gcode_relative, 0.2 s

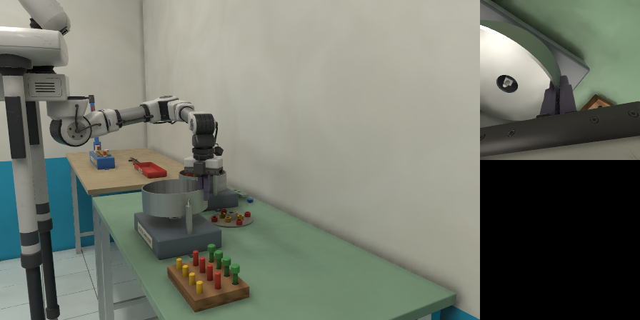R 623 -257 971, 0 -2 -100, 80 -60 1, 3. Base. Camera 312 -1386 1290, 35 92 -17, 94 -35 1

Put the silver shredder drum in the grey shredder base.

G91 G1 X-1.1 Y0.5 Z0.0 A0.4 B0.0 C0.0 S0.0
